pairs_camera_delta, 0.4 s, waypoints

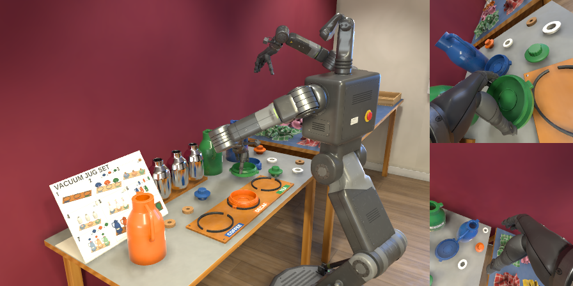R 264 -386 1976, 2 94 33, -65 -24 72, 96, tips 15 -12 123, 21 106 124, 4 106 125, -13 107 122, -28 104 102. L 148 125 1885, 3 94 33, -29 32 -90, 96, tips 15 18 120, 22 -114 120, 4 -113 122, -13 -108 121, -28 -106 101. Base. Camera 811, -2 -94 -33

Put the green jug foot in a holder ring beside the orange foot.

R: position x=+0 y=+0 z=+0 | L: position x=+37 y=+3 z=-28 rotation rx=-0.8 ry=-26.6 rz=-9.2 thumb thumb_x=-1 thumb_y=-32 thumb_z=+5 index index_x=-1 index_y=+29 index_z=+6 middle middle_x=+0 middle_y=+11 middle_z=+2 ring ring_x=+1 ring_y=+4 ring_z=+1 little little_x=+0 little_y=+0 little_z=+0
